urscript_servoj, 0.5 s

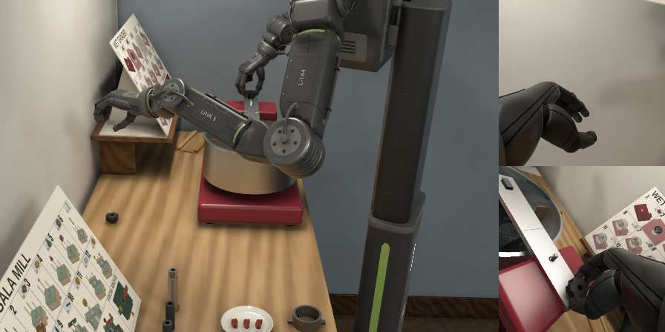R joints 53 77 -88 126 52 -34 15, 382 -224 248, -2 -2 -100, 70 72 -3, 23, tips 11 23 104, 20 59 105, 5 58 104, -8 33 50, -17 33 45. L joints -14 39 -1 121 3 -34 36, 501 310 303, 57 0 -82, -82 0 -57, 22, tips 12 -22 104, 18 -57 106, 3 -57 106, -11 -58 102, -23 -59 92. Torso joints 925. Base. Camera -277 1420 795, 34 -85 -40, -92 -39 5
servoj([0.9328, 1.3356, -1.5392, 2.2009, 0.9157, -0.5903, 0.2636]) # right
rq_move(182) # right
set_thumb([0.011, 0.023, 0.104]) # right
set_index([0.020, 0.059, 0.105]) # right
set_middle([0.005, 0.058, 0.104]) # right
set_ring([-0.008, 0.033, 0.050]) # right
set_little([-0.017, 0.033, 0.045]) # right
servoj([-0.2501, 0.6758, -0.0101, 2.1092, 0.0496, -0.5874, 0.6314]) # left
rq_move(184) # left
set_thumb([0.012, -0.022, 0.104]) # left
set_index([0.018, -0.057, 0.106]) # left
set_middle([0.003, -0.057, 0.106]) # left
set_ring([-0.011, -0.058, 0.102]) # left
set_little([-0.023, -0.059, 0.092]) # left
set_torso([0.925])
set_base([0.000, 0.000, 0.0000])

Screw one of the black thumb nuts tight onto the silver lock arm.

servoj([0.6912, 1.1822, -1.3659, 2.3658, 0.2465, -1.2588, 1.4644]) # right
rq_move(217) # right
set_thumb([0.010, 0.023, 0.104]) # right
set_index([0.020, 0.060, 0.105]) # right
set_middle([0.005, 0.059, 0.104]) # right
set_ring([-0.008, 0.033, 0.049]) # right
set_little([-0.018, 0.033, 0.045]) # right
servoj([-0.2470, 0.6758, -0.0119, 2.1071, 0.0498, -0.5885, 0.6310]) # left
set_index([0.018, -0.056, 0.106]) # left
set_base([0.000, 0.000, -0.0004])
